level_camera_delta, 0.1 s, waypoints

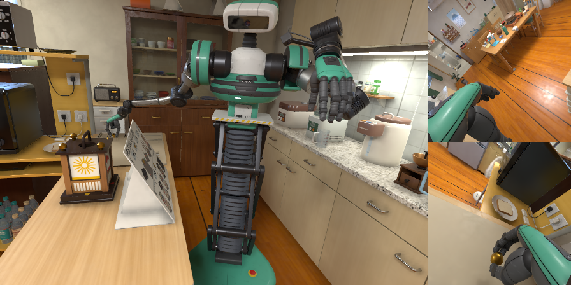R -598 457 1427, -1 100 1, -100 -1 6, 19, tips 15 27 124, 24 61 125, 6 62 125, -9 40 58, -21 40 54. L 263 99 587, 0 100 0, 10 0 99, 96, tips 15 12 123, 21 -106 124, 4 -106 125, -13 -107 122, -28 -104 102. Base. Camera 1367, 2 32 95, 100 -6 0

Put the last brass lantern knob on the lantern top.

R499500500500500500486t500511497i499495498m500494498r500501498l500501498 L500501500500500500500 B500500500
